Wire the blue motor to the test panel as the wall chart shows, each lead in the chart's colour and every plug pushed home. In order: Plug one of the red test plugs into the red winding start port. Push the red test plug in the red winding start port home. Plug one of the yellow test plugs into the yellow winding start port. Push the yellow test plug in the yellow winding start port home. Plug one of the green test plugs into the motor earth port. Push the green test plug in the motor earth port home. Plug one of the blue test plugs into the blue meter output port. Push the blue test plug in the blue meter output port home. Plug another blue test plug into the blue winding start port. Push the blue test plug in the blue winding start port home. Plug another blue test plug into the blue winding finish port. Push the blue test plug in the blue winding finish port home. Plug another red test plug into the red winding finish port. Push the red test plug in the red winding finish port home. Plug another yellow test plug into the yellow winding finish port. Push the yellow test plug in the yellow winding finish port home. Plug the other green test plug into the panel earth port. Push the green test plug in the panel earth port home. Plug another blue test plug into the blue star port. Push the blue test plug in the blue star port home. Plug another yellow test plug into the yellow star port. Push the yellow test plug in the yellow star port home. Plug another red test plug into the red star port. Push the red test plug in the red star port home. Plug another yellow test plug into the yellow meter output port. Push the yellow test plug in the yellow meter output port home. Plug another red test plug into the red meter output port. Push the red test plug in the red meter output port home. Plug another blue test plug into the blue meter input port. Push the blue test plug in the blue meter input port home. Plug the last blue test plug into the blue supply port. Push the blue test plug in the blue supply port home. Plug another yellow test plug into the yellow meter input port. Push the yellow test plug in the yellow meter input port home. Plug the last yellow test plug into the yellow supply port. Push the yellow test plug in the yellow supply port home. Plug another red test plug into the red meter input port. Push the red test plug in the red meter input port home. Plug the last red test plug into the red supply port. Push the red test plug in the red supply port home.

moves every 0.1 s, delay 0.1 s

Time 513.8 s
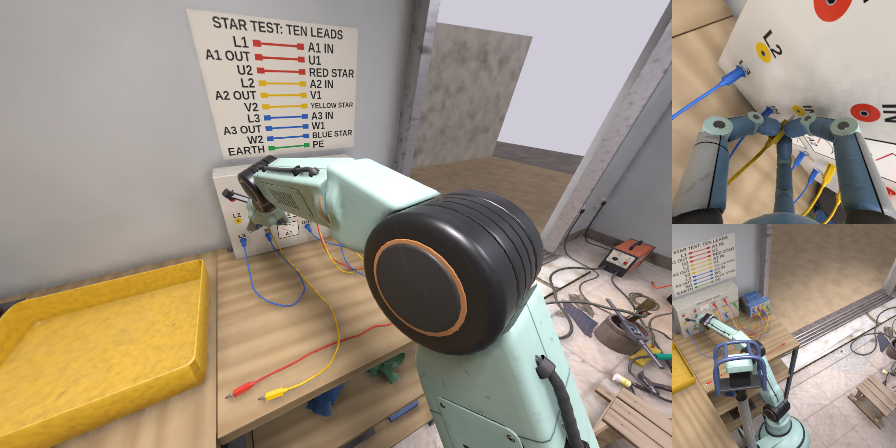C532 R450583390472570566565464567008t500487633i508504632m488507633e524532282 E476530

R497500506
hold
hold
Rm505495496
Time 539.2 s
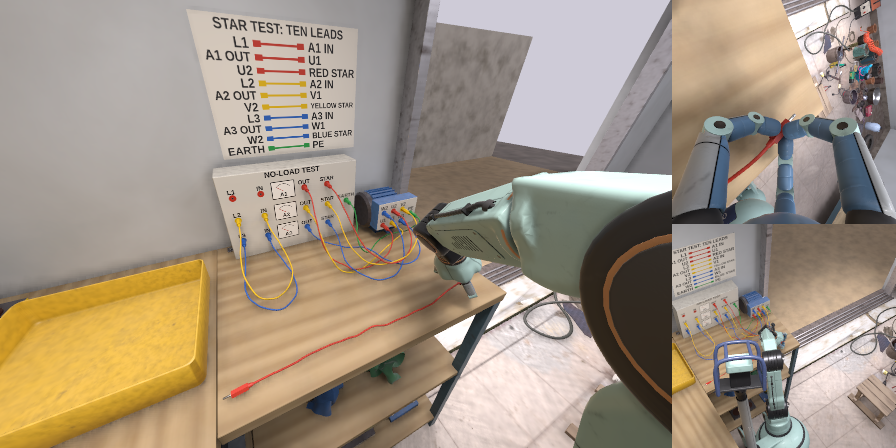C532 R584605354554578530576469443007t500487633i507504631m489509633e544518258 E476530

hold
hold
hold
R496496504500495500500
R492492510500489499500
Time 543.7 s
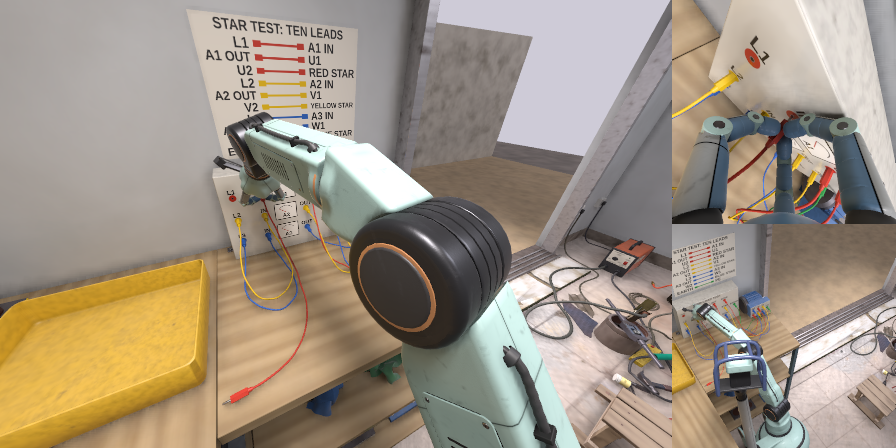C532 R450565392473570566567465565008t500487633i507504632m488507633e521535285 E476530

Rt500505497i499500500
hold
hold
hold
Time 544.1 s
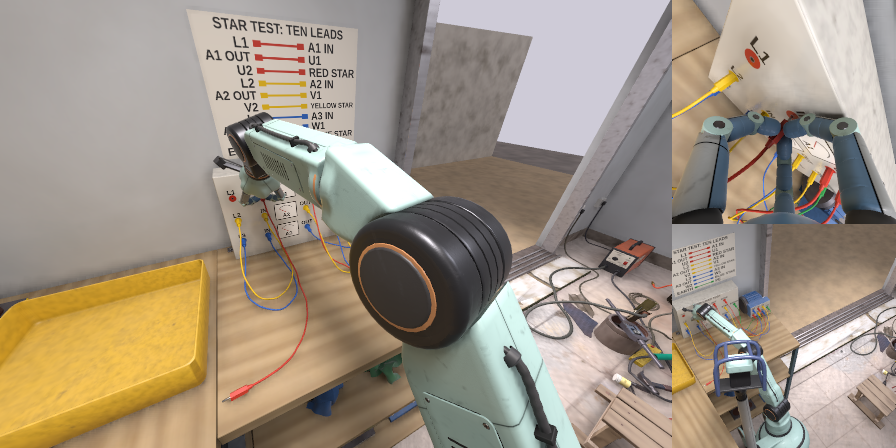C532 R450565392473570566567465565008t500487633i507504632m488507633e521535285 E476530

R500500501504500501500
R500499501508500503500t500508495i496497497m509493493
R500498501509500504500t500510493i492495494m513491490
R499498502507500503500t500509494i495497496m511492491
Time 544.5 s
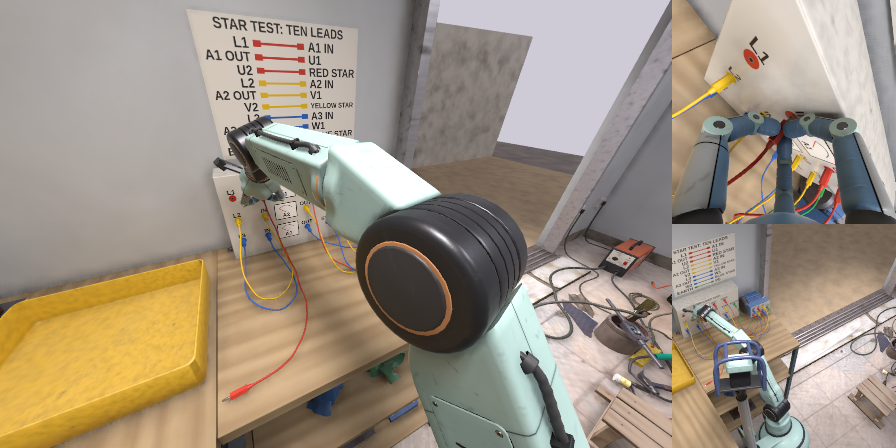C532 R450565393472566570568462563007t500487633i507504632m488508633e523533283 E476530

R498500503504500502500m512491490
R498500504t500511493i495498497m513490489
Rt500512491i495497496m514489487
Ri494497496m515489486
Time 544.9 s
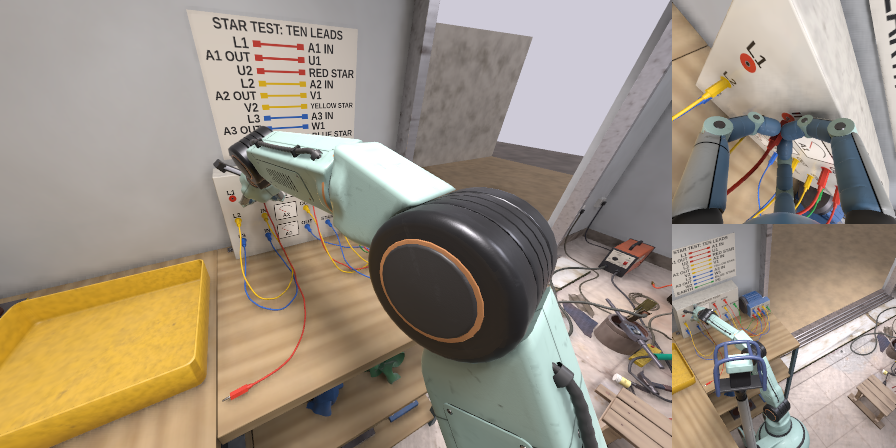C532 R449564393470560574569461561005t500487633i505502630m488508633e524531281 E476530

R500500502i495497497
Rm514489487
Rt500509494i496498498m511491491
Rt500503498i499499499m504497497
R500500501t500499500i501501500m499500500
R501500500t500497500i503502500m497502500
R501500498t500494500i505503500m495503500
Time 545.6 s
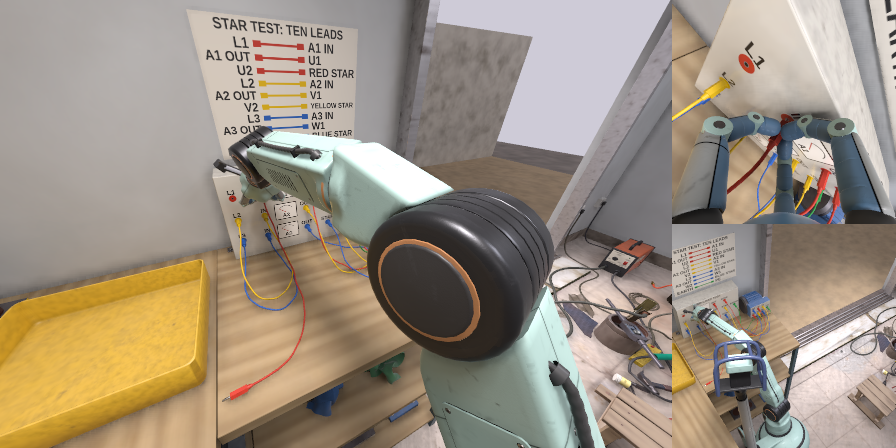C532 R449564393469560574569461561005t500487633i504502630m488508633e524531281 E476530

R503502495498499498500i509505502m495502500
R504503493496497497500t500498500m499500500
R504503493495497497500
R503503493495498498500i503502502
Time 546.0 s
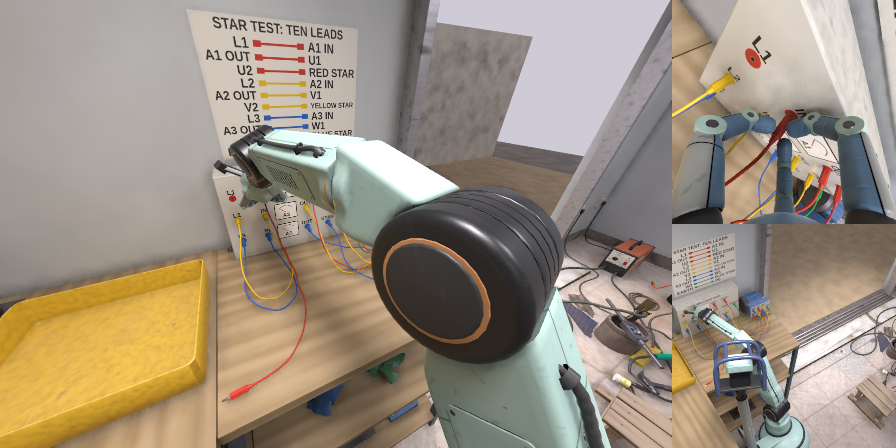C532 R450565392469563572567461563018t500481633i512507631m484510633e525530280 E476530

R501502495497499499500i502501501
hold
hold
hold
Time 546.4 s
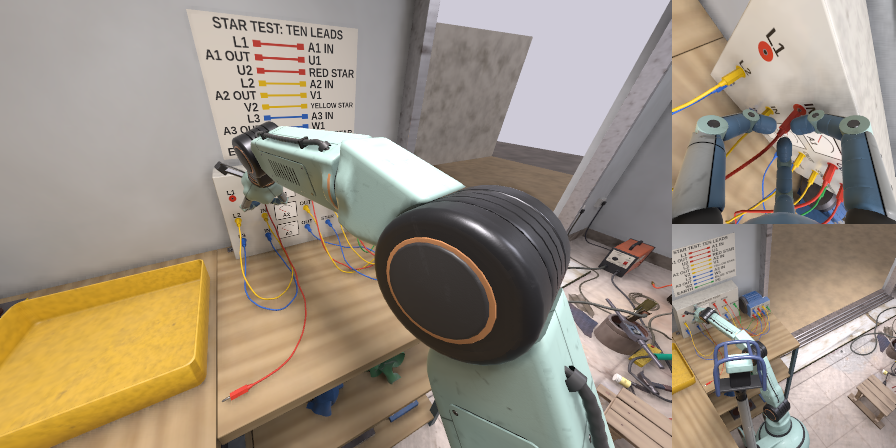C532 R451566389469566568565462566019t500482633i515508632m485509633e525530280 E476530

Rt500506500i496498500m504497500
hold
Ri496498500m504497500
Rt500505500i496498500m505497500
Rt500505500i496498500m505497500
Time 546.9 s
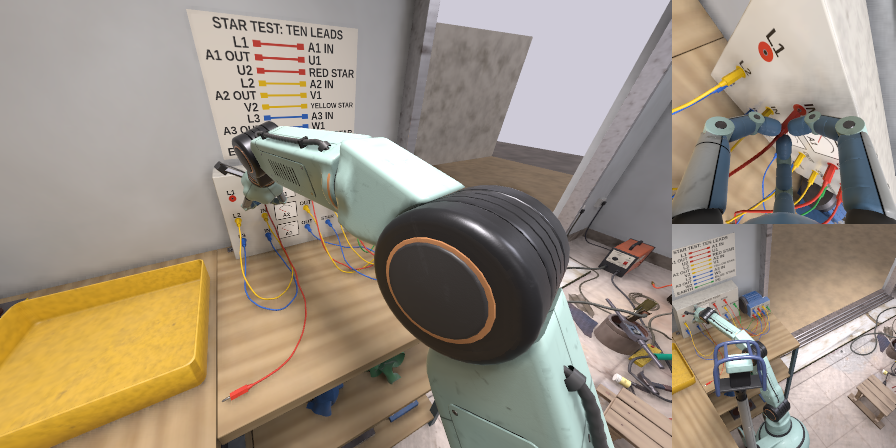C532 R451566389469566568565462566009t500488633i511507633m489506633e525530280 E476530

Rt500503500i496498500m505497500
Rt500502499i499500500m502499499
R500500501t500506495i495497496m507496494
Rt500510493i490494492m512493490
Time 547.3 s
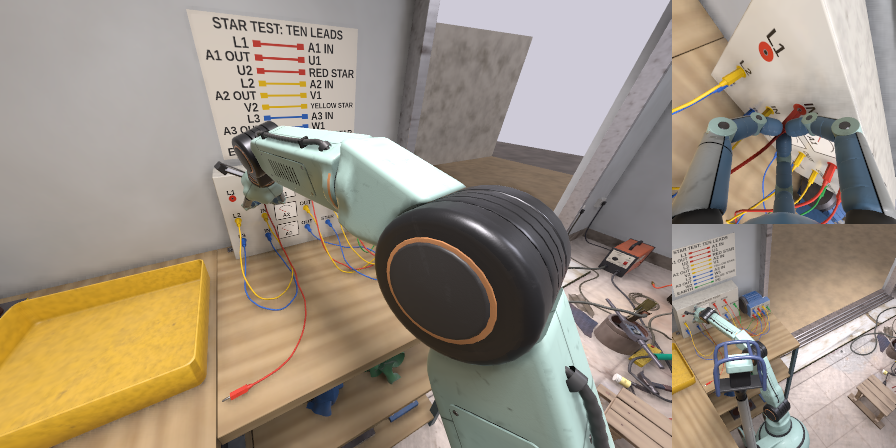C532 R451566389469566568565462566006t500489634i509505633m490506635e525530280 E476530

Rt500511492i488493491m514492489
R499500502t500512492m515491488
R499500504t500512491i489494493m515491487
R498500506i492495495
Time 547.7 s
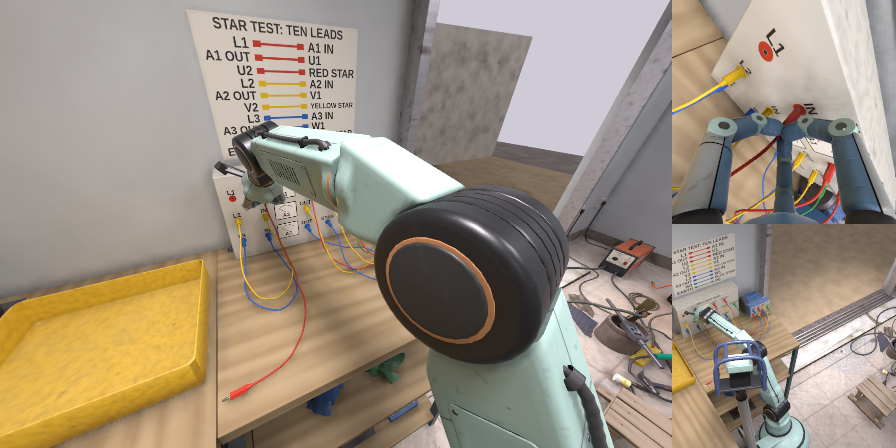C532 R451566390470566568565462566002t500490634i505503629m491506634e525530280 E476530

R496501508
R496501509
R496501510
R497501508
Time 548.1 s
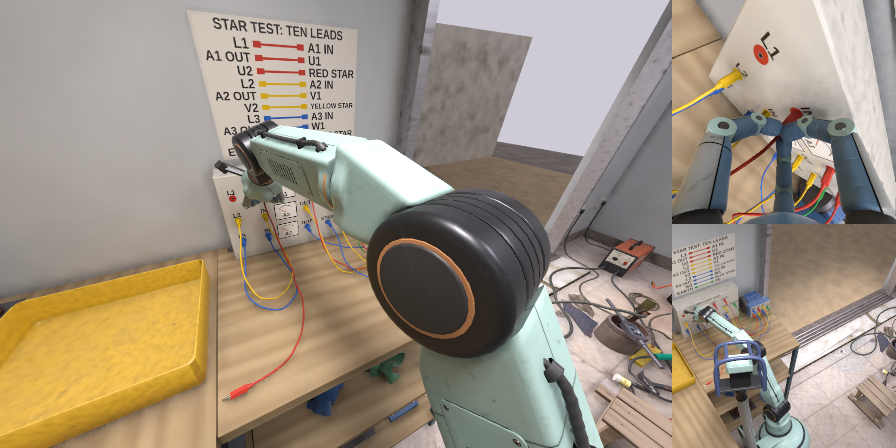C532 R450565391470567568565462566002t500489634i504502629m490505634e524532282 E476530

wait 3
R497502506t500511492i494497496m513493489
R498502505t500504495i501501500m506497494
R499502502t500496498i508505503m498502498
R500502500t500493499i511507504m495504499
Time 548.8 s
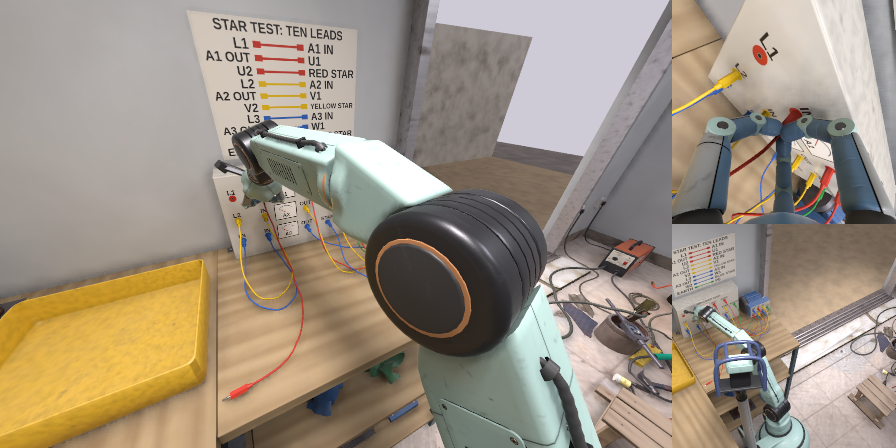C532 R450565391469567568565462566002t500489634i504502628m490505633e524532282 E476530

R502501496t500493500i512507505m494504500
R503500494t500496501i511507506
R504497492i504502502
R504493489500498500500i500500501
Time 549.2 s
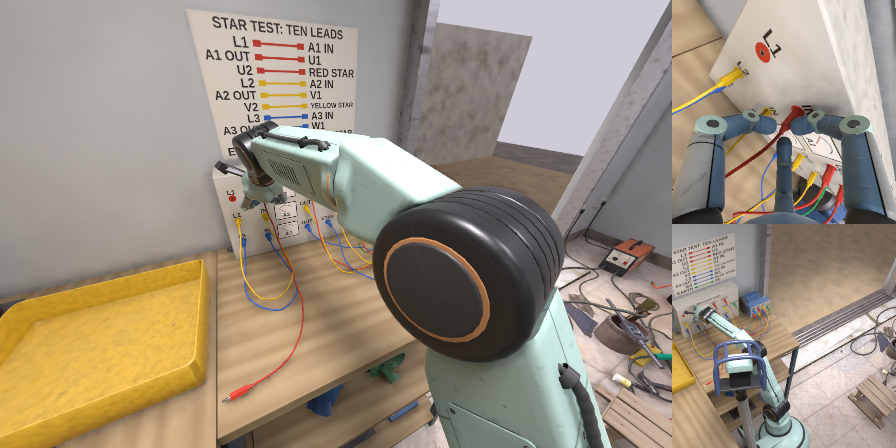C532 R451566390469566568565462566019t500482633i516509632m485509632e525530280 E476530

R505490484499494499500i498499499
R506491480499489499500
R506497473498482499500m501499500
R506504466497476498500
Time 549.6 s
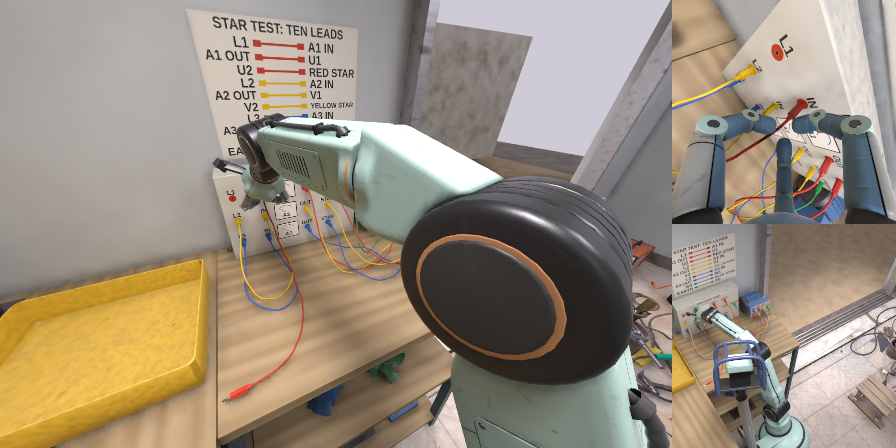C532 R453562383464567565559462572020t500482633i516509633m484509633e530526275 E476530

R506510459497473498500
R506517453497472498500
R507521449498473498500
R507524448498475498500
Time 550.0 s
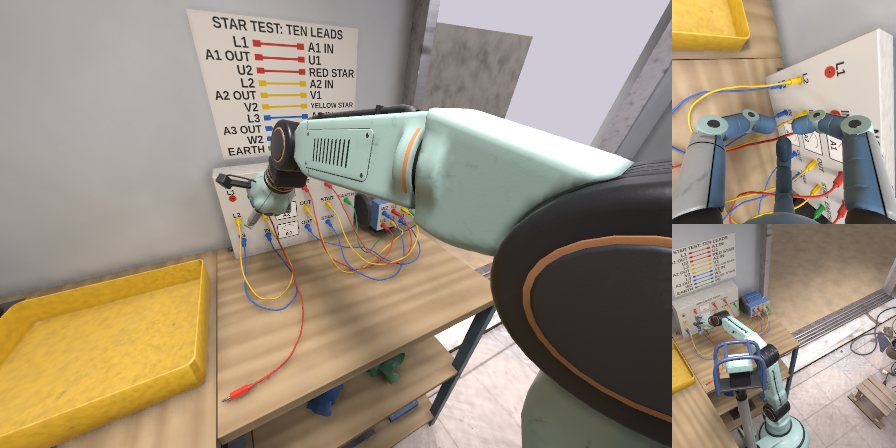C532 R455566365445570546527463589019t500482633i515509633m485508632e539521265 E476530

R506526448498477498500
R506527449498478497500
R507528449498477497500
R508528449498477497500
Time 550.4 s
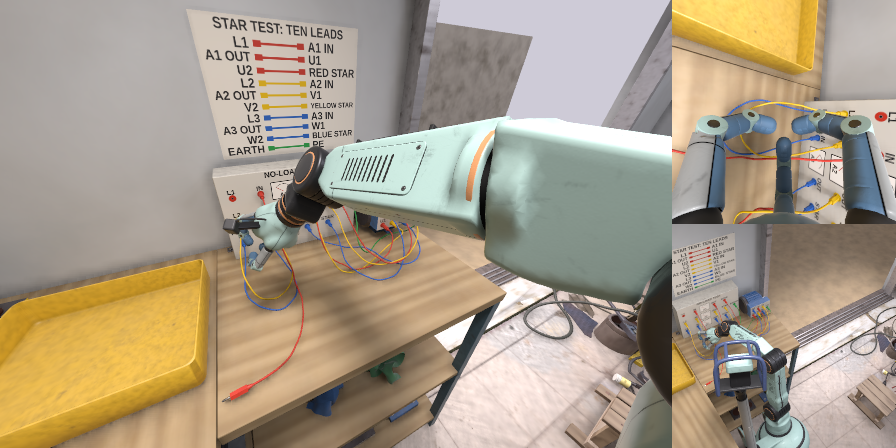C532 R457577342435572524494464593019t500482633i515509633m485508632e546518256 E476530

R507529450498477497500
R507529450499477497500
R507529451499475497500
R507529452499473497500
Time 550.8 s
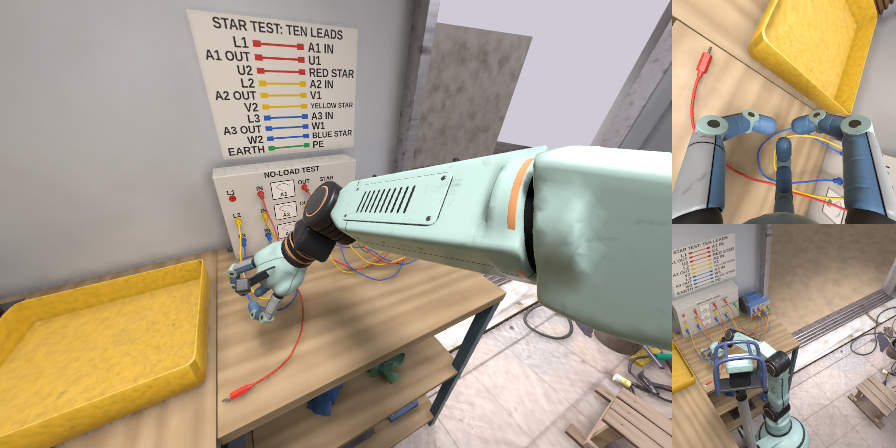C532 R461590320434575501462465586019t500482633i515509633m485508632e550517251 E476530

R506526459499473497500
R505523466500473497500
R503517477500479497500
R502511486500486498500
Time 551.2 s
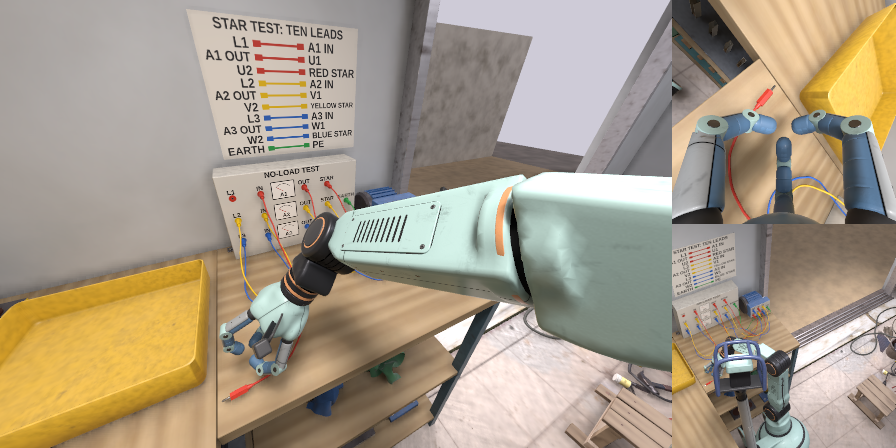C532 R463601301442578477431467564019t500482633i515509633m485508632e549517253 E476530

R501505494500493499500
R501501498
hold
R500500500
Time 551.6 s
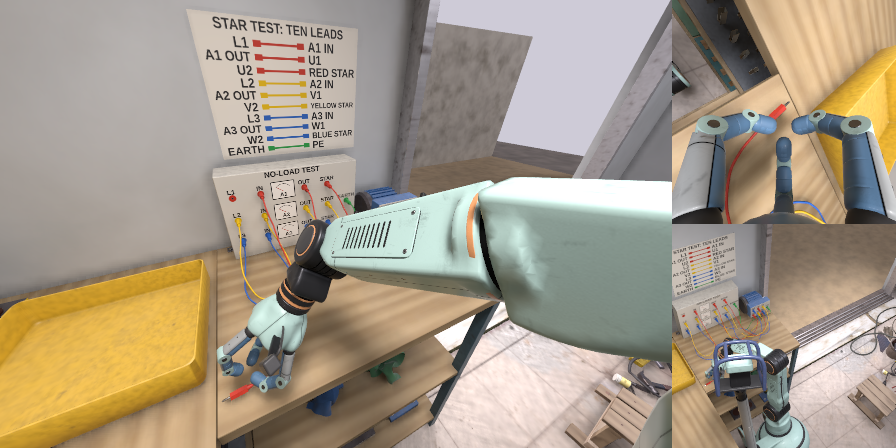C532 R464604297447579470422468554019t500482633i515509633m485508632e547517255 E476530

R499501500
R496505498
R492511496
R488517493
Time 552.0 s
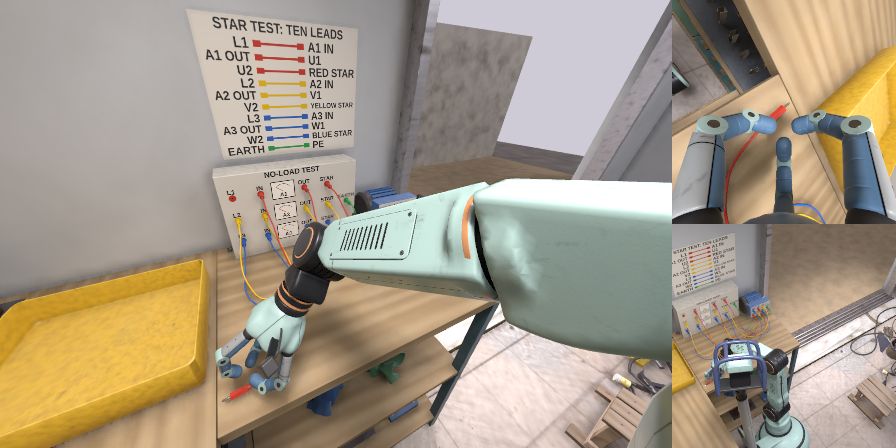C532 R463605297447579470422468555019t500482633i515509633m485508632e547518255 E476530

R487520493
R491518495
R496515498
R498511499
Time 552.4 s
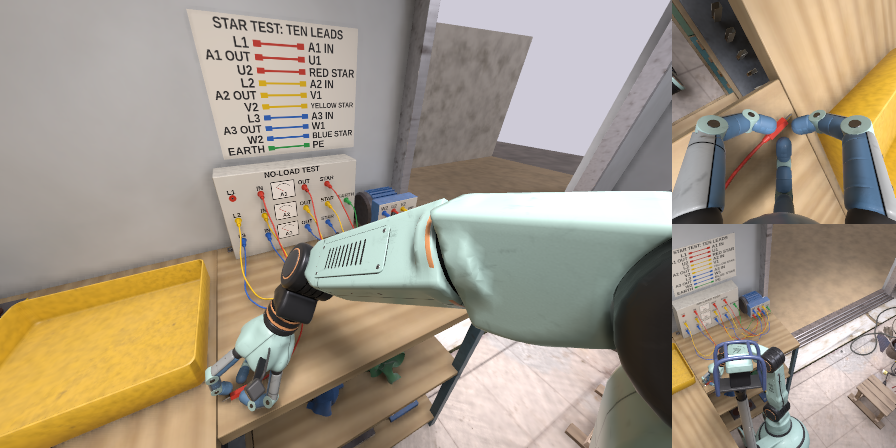C532 R459613294447579470422469554019t500482633i515509633m485508632e544519259 E476530

R499507499
hold
R499504500m499500500
hold
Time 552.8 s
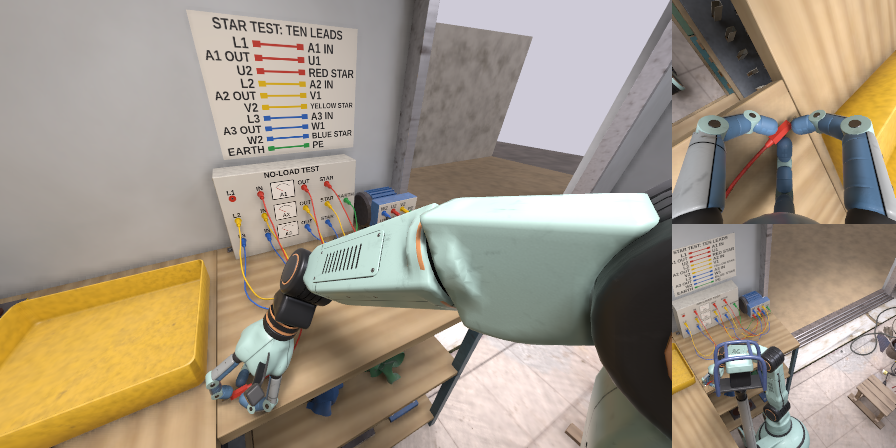C532 R458615294447579470422469555018t500483632i515509633m486509632e543519260 E476530

hold
Rt500504501i496497500m503497500
hold
Ri496497500
Rt500504500i496498500m503497500
Rt500499500i496498500m499499500
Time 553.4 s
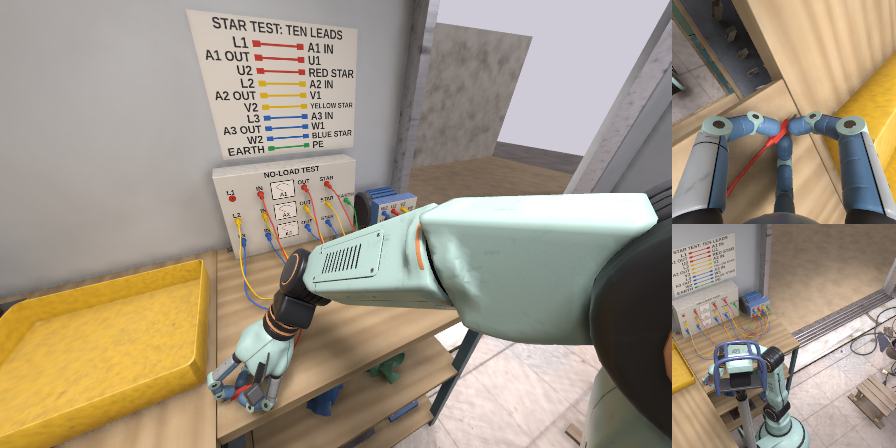C532 R458615294447579470422469555012t500487633i512507633m488508632e543519260 E476530

Ri496498500
Ri495498500
Rt500501499i499500499m501498499
Rt500503499i497498498m504497498
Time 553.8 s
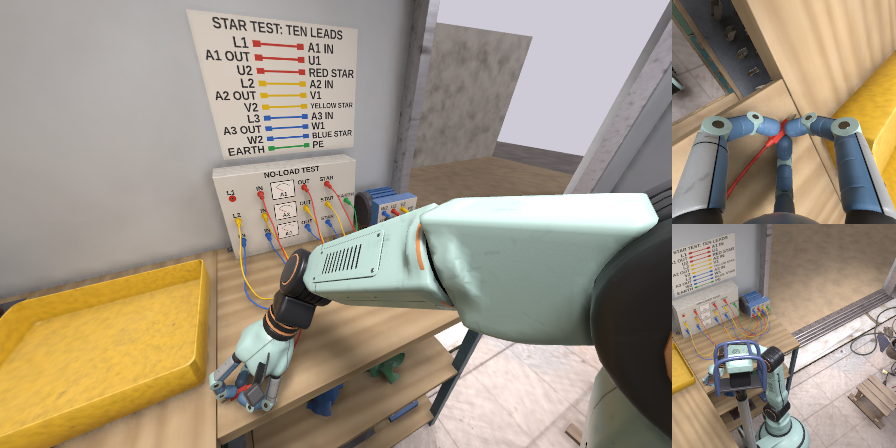C532 R458615294447579470422469555009t500486632i509505633m488508632e543519260 E476530

Rt500504498i496498497m505497497
R499501500
R499498500m504496497
R501490501i498499499
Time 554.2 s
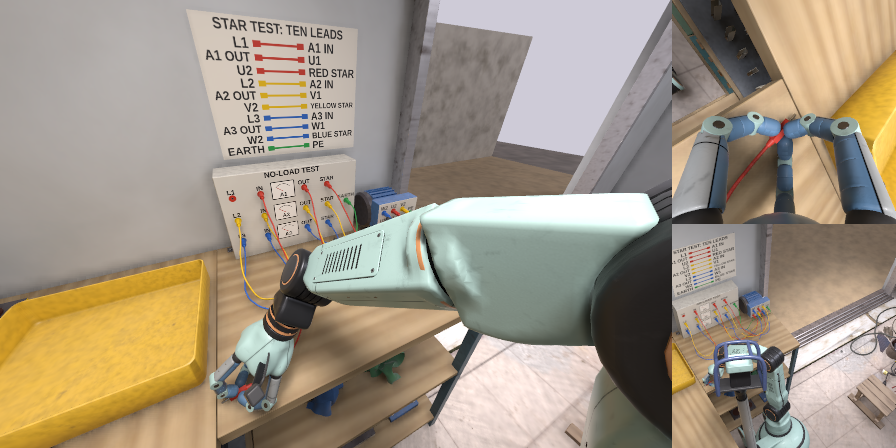C532 R458615294447579470422469555008t500487632i507504631m488508633e543519260 E476530

R504479502i499500500
R506474503i501501501m503496497
R506476503
R504484503
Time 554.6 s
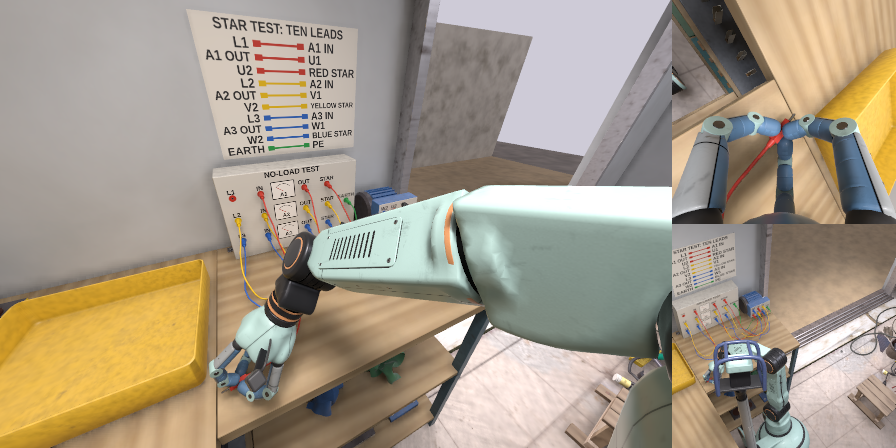C532 R460606295447579470423468555007t500487632i506504631m488508633e546518257 E476530

R502493501
hold
hold
hold
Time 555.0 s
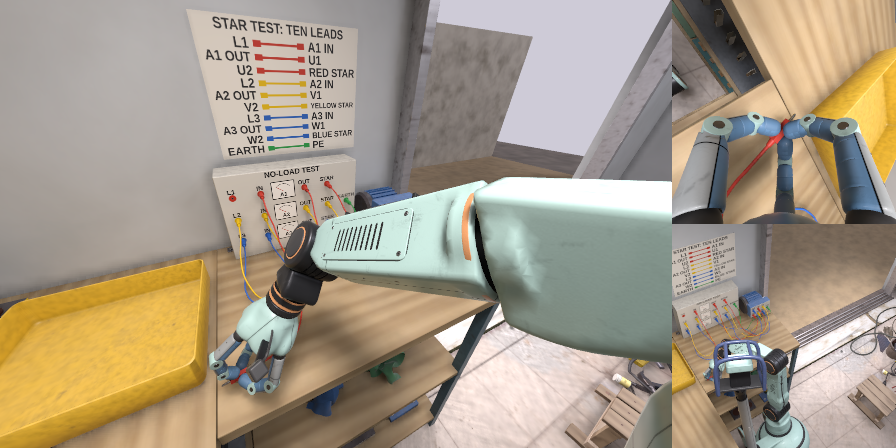C532 R461603295447579470422468555008t500487632i507504631m488508633e547518255 E476530

hold
hold
hold
R498497504499505500500
R497493510499512500500
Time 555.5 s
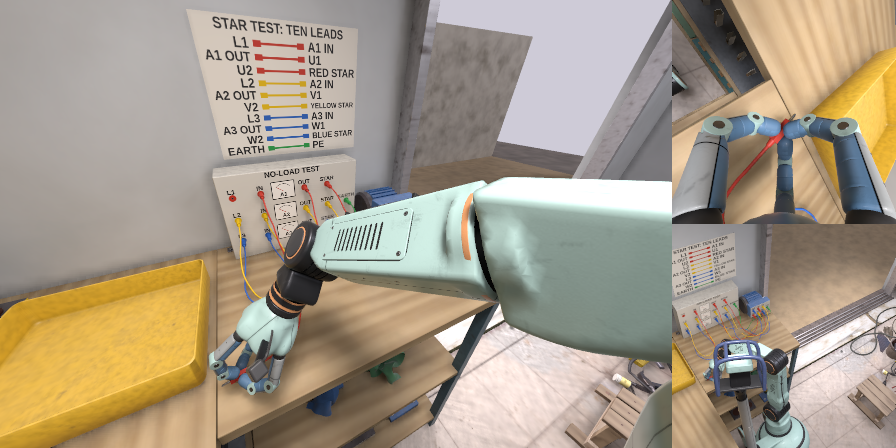C532 R461603295447579470422468555008t500487632i507504631m488508633e547518255 E476530

R494486519500519501500
R491480528500525502500
R488476537500528502500i501500501m503495497
R486472544500529501500
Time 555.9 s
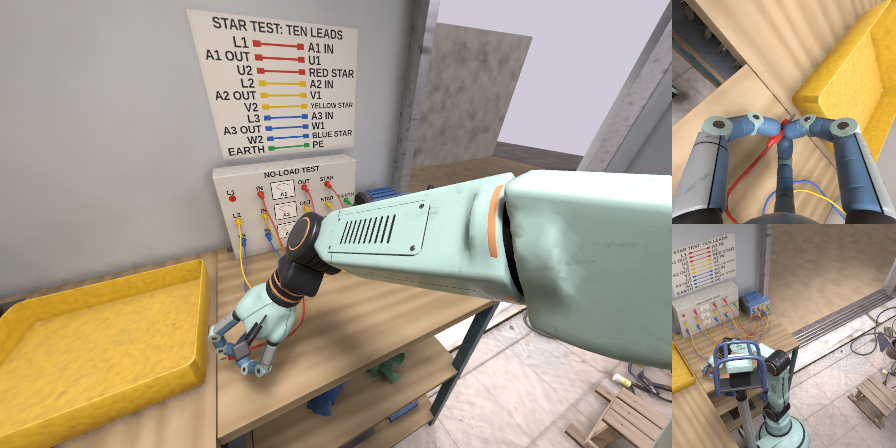C532 R458598304439578485440468574008t500487632i507504631m488508633e549517253 E476530

R485470548500528501500m504494496
R484471549501527502500t500504498i500500501
R484471551501526502500
R483471552501526502500t500504497
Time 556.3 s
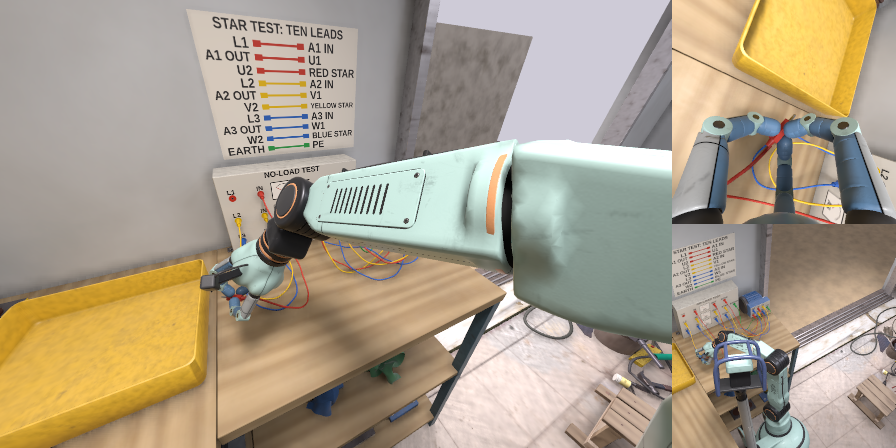C532 R451585325437577511476468592008t500487633i508504632m488508633e548517255 E476530

R483473552501526502500
R483474552502527501500
R484475553502528501500
R484478551502529502500
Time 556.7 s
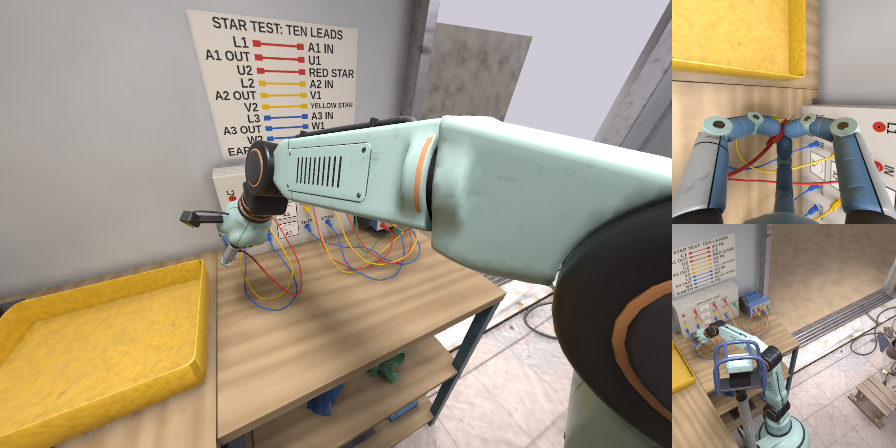C532 R444573348444575535513467593008t500487633i508504632m488508633e539520264 E476530

R485484547502531502500
R486489542503531501500
R489494534503527501500
R491499527502520500500
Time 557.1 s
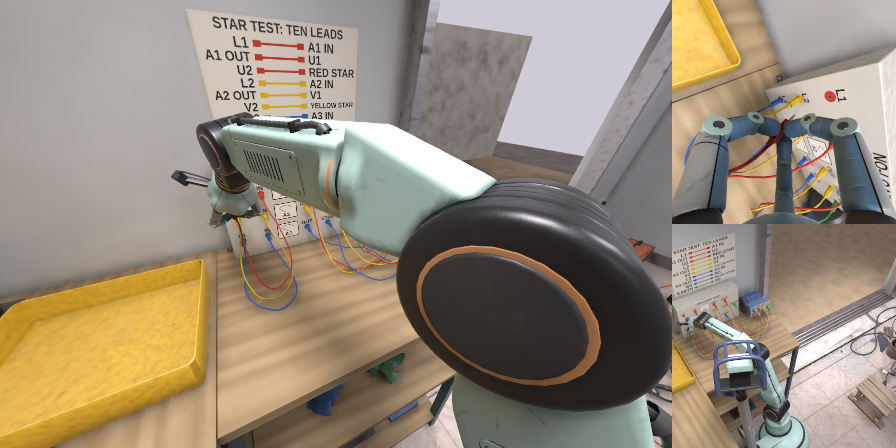C532 R439565369463574557553467578008t500487633i508504632m488507633e525528275 E476530

R493502519502512500500
R495502512
R498501506501502500500t500504498m504495497
Rt500503498m503496497
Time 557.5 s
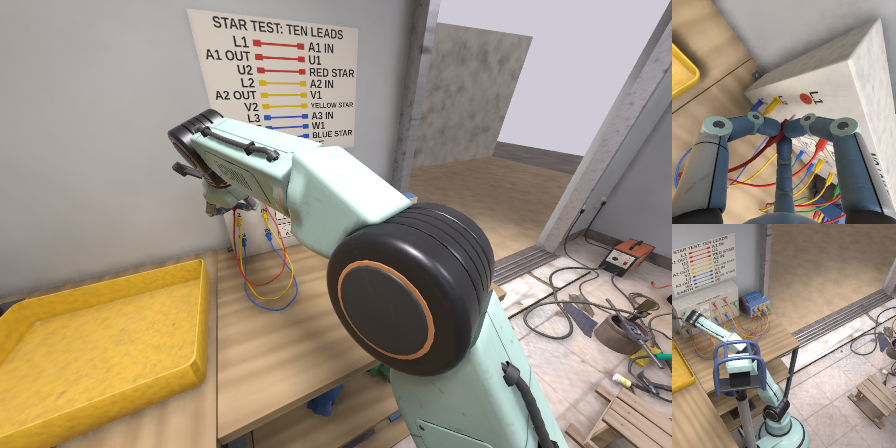C532 R436565378475572564568466565008t500487633i508504632m488507633e516535281 E476530

hold
hold
Rm504496497
hold
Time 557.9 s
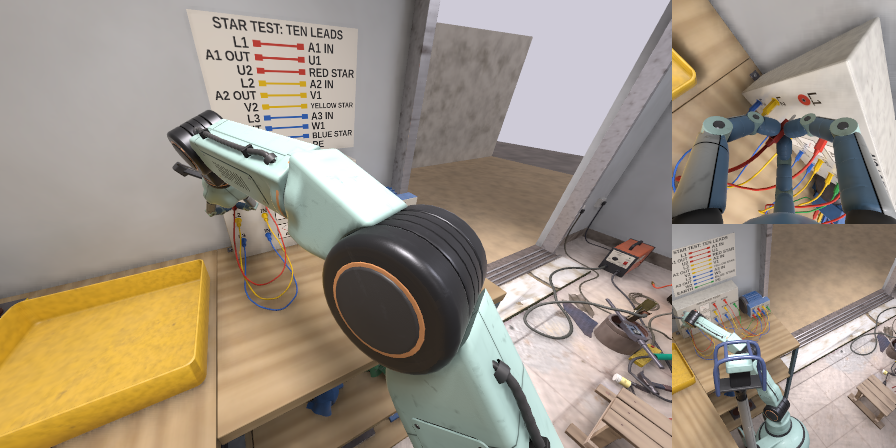C532 R436565379475572565568466565008t500487633i508504632m488507633e515535281 E476530

hold
R497500504501498500500
R495500509502496500500
R494501511501496500500
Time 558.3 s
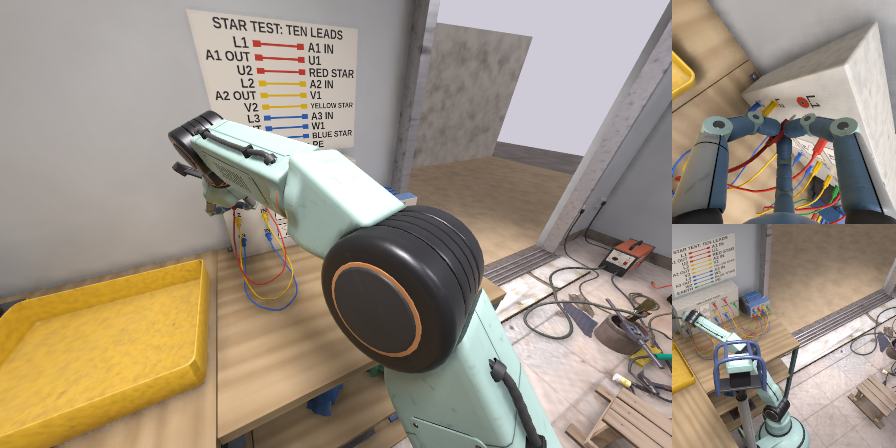C532 R435565380474571565567465566008t500487633i508504632m488507633e515536282 E476530

R494501511501497500500
R495500508
R497500506
hold
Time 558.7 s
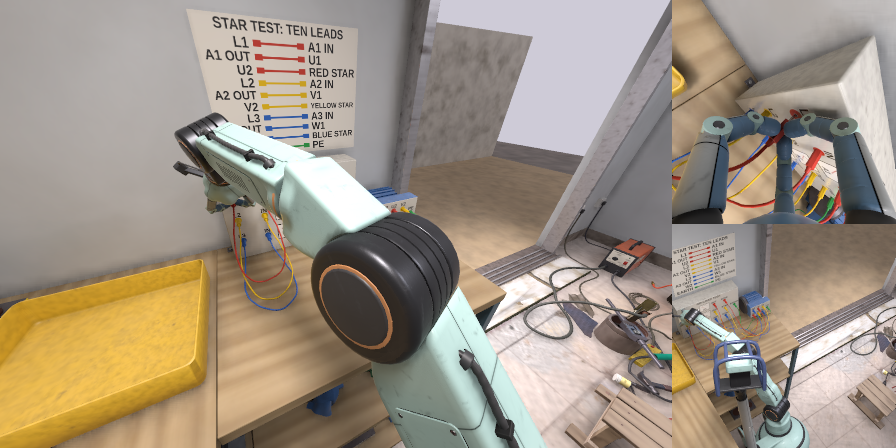C532 R433565384472571565564464568008t500487633i508504632m488507633e512539285 E476530

hold
R500500501
hold
R500500501501500501500t500504497m505496496
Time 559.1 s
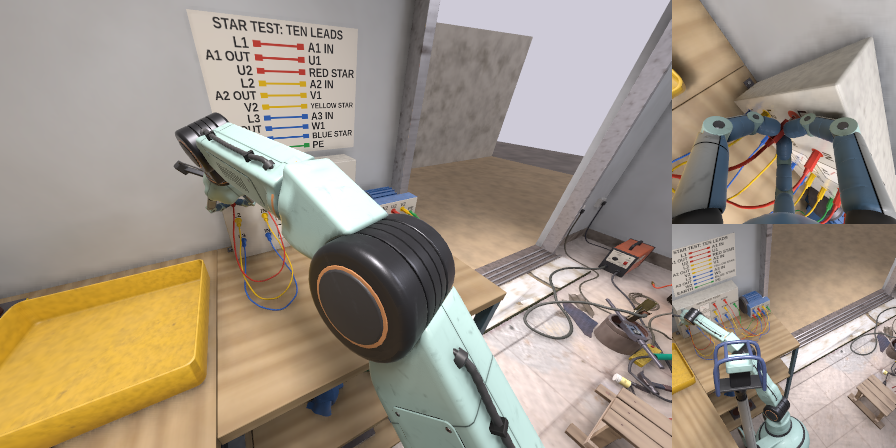C532 R432565384472571565564464568008t500487633i507504632m488507633e512540285 E476530

R500499501504500502500t500507496i496497497m508493494
R500499501506499503500t500510493i491494493m512491490
R500499501507498503500
R500499502506499502500t500511492i493496495m514490488
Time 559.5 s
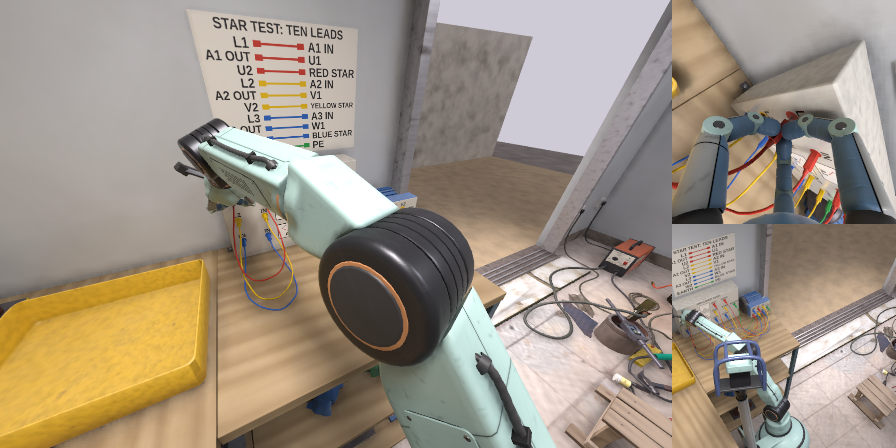C532 R432565385469566569565462566006t500487633i505502630m488507633e514537283 E476530

R498499503504499502500t500512491i495497497m515490487
R498500504i496498498
R499499504i497498499
hold
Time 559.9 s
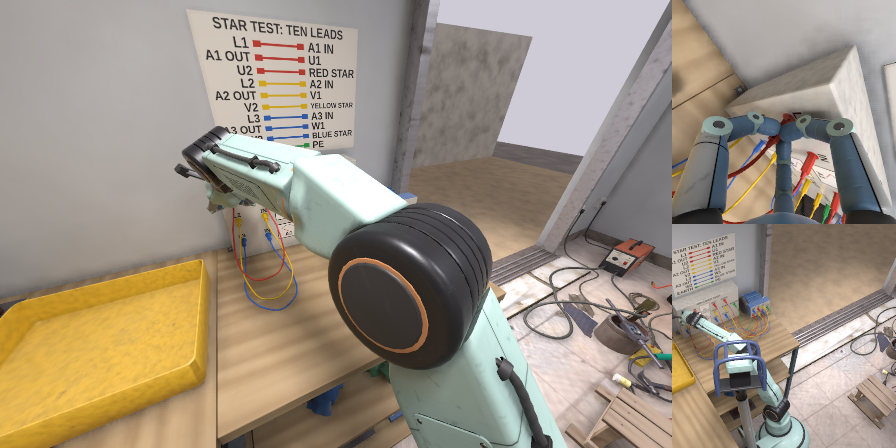C532 R432564385466562571565460565005t500487633i504501629m488507633e516535282 E476530

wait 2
Ri497499500m515489487
Rt500507495i499499500m508494494
R500500501t500500499i499500500m501500500
R500500500t500498500i502501500m498501500
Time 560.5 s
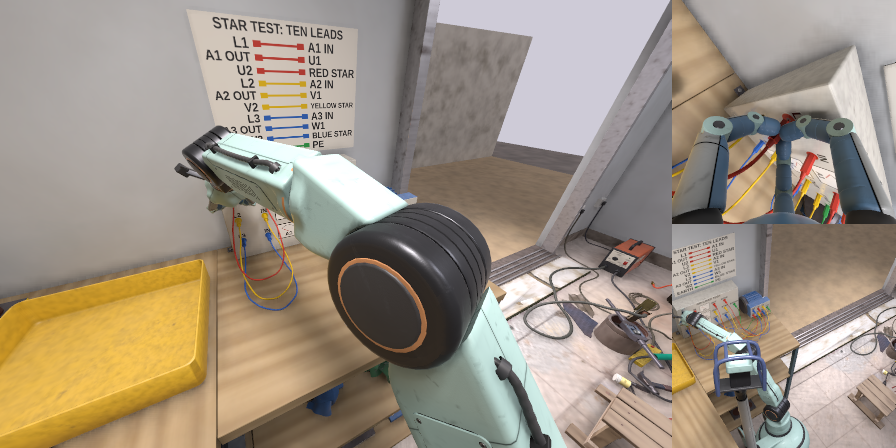C532 R432564385466561571565460565005t500487633i504501629m487507633e516535282 E476530

R500500499t500495500i504502500m496502500
R501501497499501499500t500495500i505503500m495502500
R503502494497501498500t500497500i508505502m498501500
R503503492496501498500i507505503
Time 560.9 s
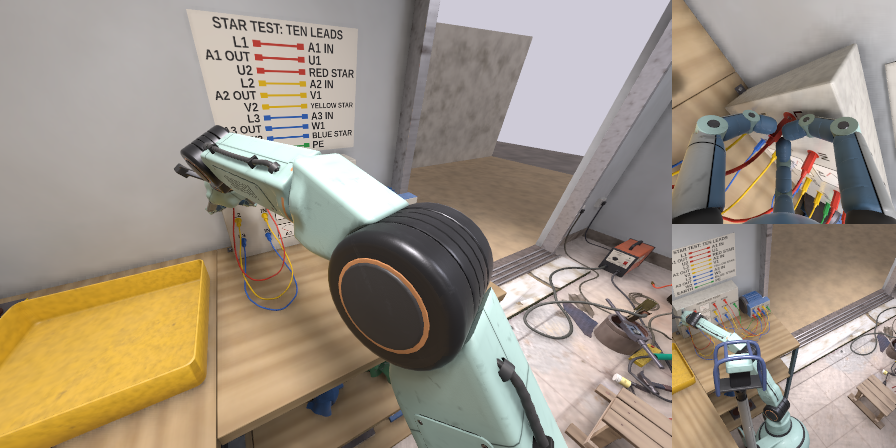C532 R432564385468562571565460565014t500482633i507503629m484508633e516535282 E476530

R504503492496501499500t500501500i506504503m501500500
R503502494497500499500i504503502
hold
hold
